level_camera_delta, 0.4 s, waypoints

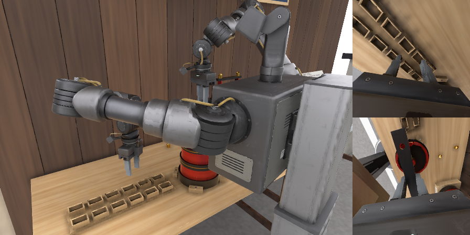R 111 249 886, 4 100 2, -54 1 84, 25. L -183 518 785, 0 100 0, 37 0 93, 50. Base. Camera 631, 0 35 94, 100 0 0

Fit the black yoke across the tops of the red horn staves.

R497515505501500500475 L500500500 B500500500
